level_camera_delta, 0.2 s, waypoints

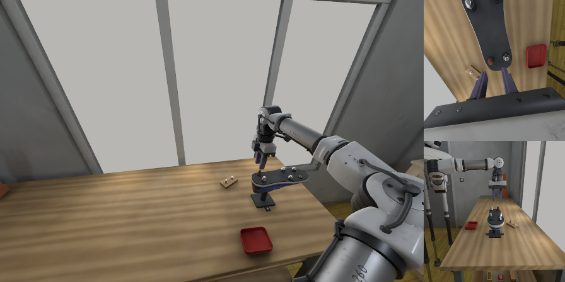R 211 395 503, 1 100 0, 13 0 -99, 31. Base. Camera 628, 0 49 87, 100 0 0

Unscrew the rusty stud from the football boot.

R503506502500530500500 B500500500
